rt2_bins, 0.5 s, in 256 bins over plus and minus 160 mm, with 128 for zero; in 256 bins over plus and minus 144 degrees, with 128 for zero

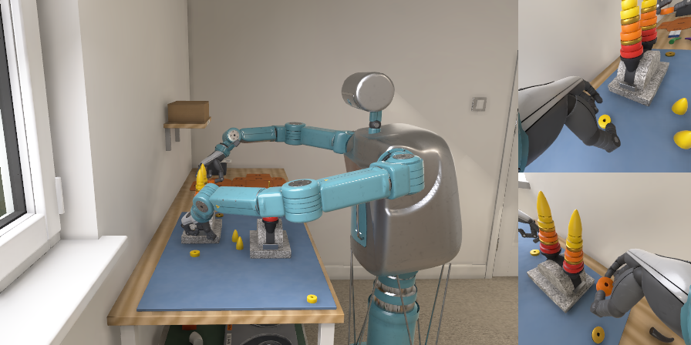R 662 -258 159, -10 40 -91, 97 24 0, 16, tips 17 24 107, 18 68 108, 6 43 65. L 662 64 70, -23 -37 -90, -86 51 1, 31, tips 16 -15 107, 16 -79 109, 6 -43 74. Base. Camera 514 1286 573, -3 -97 -23, -100 2 1

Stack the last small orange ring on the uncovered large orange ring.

0 74 177 186 128 128 142 251 128 129 128 128 128 128 128 129 126 139 128 108 128 128 129 172 128 128 128 128 128 128 128 128 128 128 128 128
